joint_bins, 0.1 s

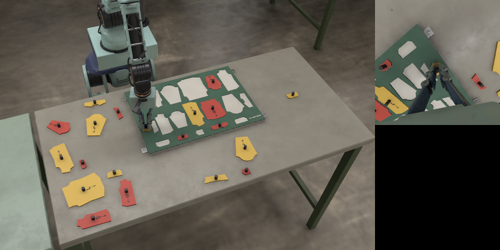R joints -5 29 -5 126 6 26 16, 416 7 29, 0 0 -100, -34 -94 0, 10. Torso joints 397. Base. Camera 1439 -222 1222, -61 24 -76, 35 93 2

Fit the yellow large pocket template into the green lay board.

128 128 128 128 128 128 128 38 128 128 128 128
